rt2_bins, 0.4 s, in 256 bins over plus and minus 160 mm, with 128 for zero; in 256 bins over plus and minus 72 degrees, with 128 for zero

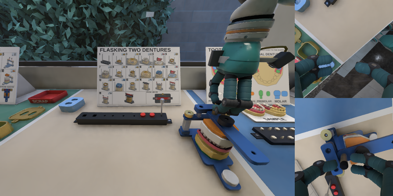R 412 -179 930, 0 -1 -100, -97 23 0, 22, tips 0 -20 129, 12 19 131, -12 19 130. L 328 356 1040, 0 -1 -100, -74 -67 1, 39, tips 0 28 129, 12 -28 130, -12 -28 130. Base. Head 0 28. Camera 199 0 1070, 88 0 -47, 0 -100 0

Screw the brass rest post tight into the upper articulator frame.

0 128 128 128 128 128 210 210 128 128 128 128 128 128 128 128 128 128 128 128 128 128 128 176 128 128 128 128 128 128 128 128 128 128 128 128 128 128
